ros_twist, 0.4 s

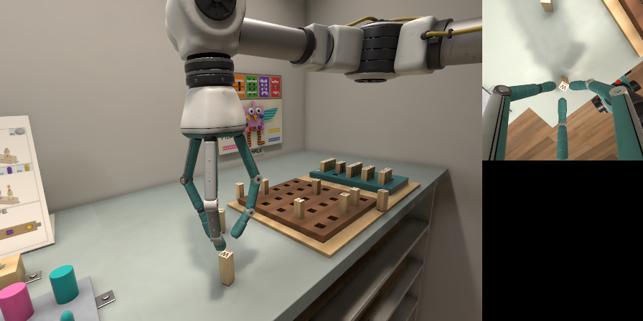R 450 166 81, 0 0 -100, -92 -39 0, 26, tips 0 -19 199, 17 10 200, -17 9 200. Base. Camera 183 303 258, 81 -53 -23, -56 -83 -5

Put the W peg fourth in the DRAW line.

twist: {linear: {x: 0.001, y: -0.001, z: -0.083}, angular: {x: 0.00, y: 0.00, z: 0.00}}
gripper: {position: 0.026}
thumb: {thumb_x: 0.000, thumb_y: 0.000, thumb_z: 0.000}
index: {index_x: 0.000, index_y: 0.000, index_z: 0.000}
middle: {middle_x: 0.000, middle_y: 0.000, middle_z: 0.000}
cmd_vel: {linear: {x: 0.000, y: 0.000}, angular: {z: 0.000}}
